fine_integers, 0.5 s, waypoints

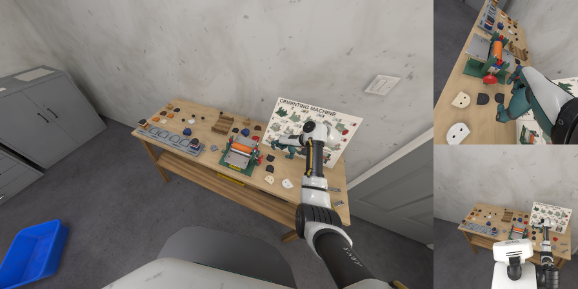R 573 -216 149, 2 2 -100, 56 83 3, 35, tips 16 12 113, 15 82 116, 6 43 74, -10 40 66, -22 39 59. Base. Camera 71 11 727, 65 13 -75, 19 -98 0
57270,-21595,14853,9252,29923,389,3539,1598,1195,11343,1536,8159,11648,608,4309,7445,-998,4032,6618,-2155,3946,5942,0,0,0

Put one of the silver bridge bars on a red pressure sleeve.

53688,-37610,8695,15944,27031,243,1815,1668,2301,10691,1764,6851,10793,608,4409,7445,-998,3932,6618,-2126,3956,5884,3,13,0
